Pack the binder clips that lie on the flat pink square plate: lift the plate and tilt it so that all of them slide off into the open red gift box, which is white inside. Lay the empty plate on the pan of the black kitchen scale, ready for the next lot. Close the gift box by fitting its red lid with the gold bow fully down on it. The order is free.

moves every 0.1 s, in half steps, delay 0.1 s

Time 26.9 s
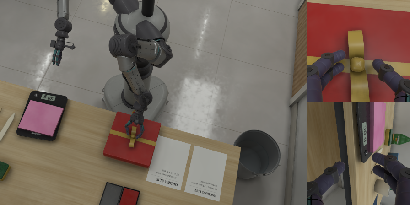C563 R418833461486547413493412454029t500480596i508519597m492520596e427790549 L506831378482572433403499526029t500521597i508481597m492480596e494757435

L494442475e558456517
L493448471e560464508
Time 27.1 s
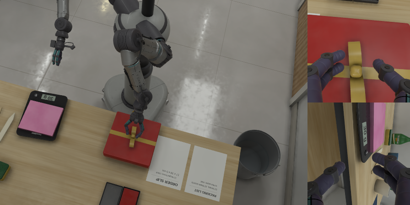C563 R418833461486547413493412454029t500480596i508519597m492520596e427790549 L505825376482572433403499526030t500521597i508480597m492480596e499752438

L494462477e548476501
L497478486e531486499
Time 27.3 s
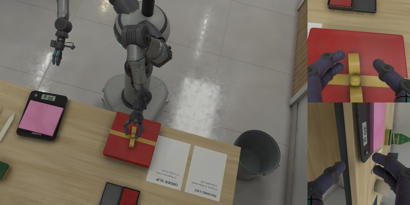C563 R418833461486547413493412454029t500480596i508519597m492520596e427790549 L505819372482572433403499526030t500521597i508480597m492480596e506748439

L499490494e514494499
Le504500499
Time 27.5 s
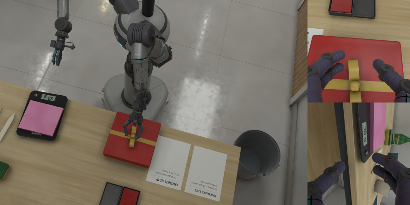C563 R418833461486547413493412454029t500480596i508519597m492520596e427790549 L504816371482572433403499526030t500521597i508480597m492480596e509746439

hold
hold
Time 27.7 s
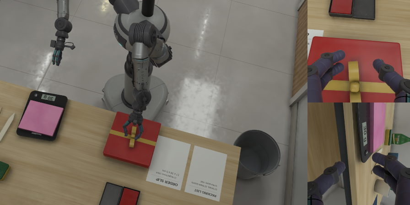C563 R418833461486547413493412454029t500480596i508519597m492520596e427790549 L504816370482572433403499526030t500521597i508480597m492480596e510746439

hold
hold
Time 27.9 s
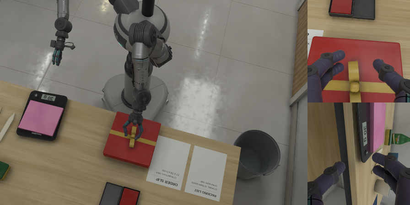C563 R418833461486547413493412454029t500480596i508519597m492520596e427790549 L504816370482572433403499526030t500521597i508480597m492480596e510746439

hold
hold
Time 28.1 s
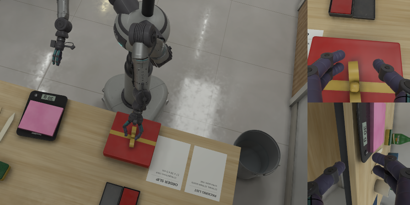C563 R418833461486547413493412454029t500480596i508519597m492520596e427790549 L504816370482572433403499526030t500521597i508480597m492480596e510746439

hold
hold
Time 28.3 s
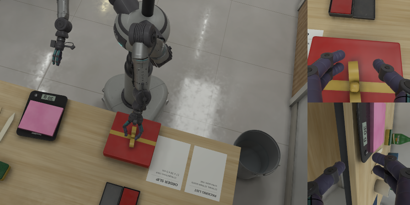C563 R418833461486547413493412454029t500480596i508519597m492520596e427790549 L504816370482572433403499526030t500521597i508480597m492480596e510746439

done
